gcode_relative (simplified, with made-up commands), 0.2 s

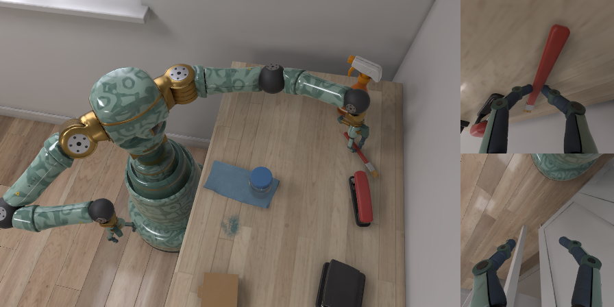R 280 -208 730, 15 0 -99, 0 100 0, 50, tips 0 -31 97, 0 30 97. L 497 504 896, 36 2 -93, -5 100 0, 8, tips 0 10 96, 0 -10 96. Camera 749 -55 1829, -42 22 -88, 54 84 -5

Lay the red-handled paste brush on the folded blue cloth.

T2 G91 G1 X-1.0 Y-1.2 Z15.7 A0.0 B0.0 C0.0 S0.0
